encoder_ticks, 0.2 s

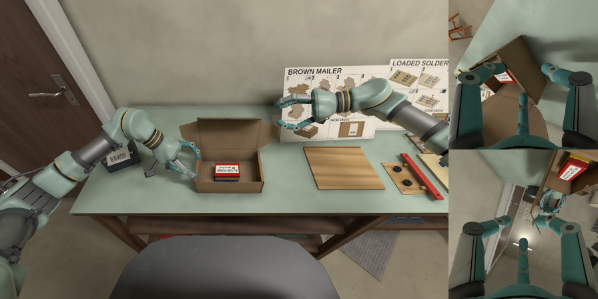R joints 70 53 -72 82 -54 63 8, 581 -175 1095, 20 92 -34, -95 26 15, 48, tips 0 -32 146, 28 16 146, -27 16 147. L joints 50 39 -52 99 -123 94 107, 489 114 928, -1 -57 -83, 1 82 -57, 70, tips 0 43 147, 37 -21 146, -38 -21 146. Torso joints 428. Base. Head 0 49. Camera 101 -1 1461, 66 0 -75, 0 -100 0
2848,2653,1231,2985,1430,2761,2143,48,0,-32,146,28,16,146,-27,16,147,2615,2491,1459,3172,648,3114,3270,70,0,43,147,37,-21,146,-38,-21,146,428,0,0,2048,2049,2601

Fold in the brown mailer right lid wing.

2868,2623,1211,2892,1445,2823,2203,55,0,-36,147,32,18,146,-31,18,147,2611,2487,1447,3169,630,3111,3275,72,0,42,147,40,-11,147,-44,-15,147,428,0,0,2048,2049,2601
